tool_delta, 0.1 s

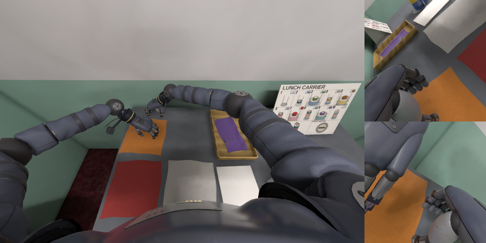R -162 584 460, -2 100 0, -99 -2 17, 54, tips 15 13 125, 21 81 126, 4 81 126, -12 82 122, -28 83 109. L -186 584 322, 2 100 -1, -99 2 17, 54, tips 15 -12 124, 21 -81 126, 4 -81 125, -12 -82 122, -27 -84 110. Base. Head -9 54. Camera 656, 0 81 58, 100 0 0

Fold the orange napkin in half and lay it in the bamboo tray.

R500499500500500499501t500501500i500500500m500500500r500500500l500499500 L500499500500500500501t500500500i500501500m500500500r500500500l500500500 B500500545 E500499
